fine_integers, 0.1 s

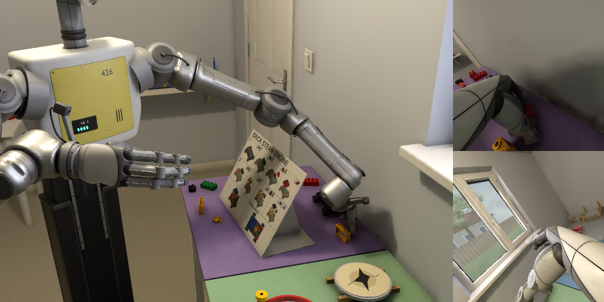R 636 -120 555, 22 94 -25, 97 -18 17, 104, tips 9 -10 133, 25 112 135, 7 113 135, -11 113 131. L 550 660 6, 21 15 -97, 52 -85 -2, 14, tips 16 -29 122, 18 -71 123, 7 -48 68, -11 -46 61. Base. Camera 1247 -518 879, -69 60 -40, 67 74 -4
63557,-11979,55492,-14962,-14196,-13313,10370,876,-995,13308,2490,11223,13492,653,11267,13535,-1139,11307,13135,55001,66048,606,-29153,-8218,-3772,1408,1623,-2944,12192,1780,-7133,12282,679,-4809,6818,-1086,-4572,6094,0,0,0

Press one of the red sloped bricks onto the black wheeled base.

63579,-11955,55481,-14956,-14197,-13324,10370,877,-993,13308,2491,11222,13493,654,11266,13535,-1140,11305,13136,54975,66063,510,-29151,-8210,-3765,0,1619,-3735,12021,1857,-6448,12036,679,-4803,6807,-1085,-4684,6043,-1,-2,2
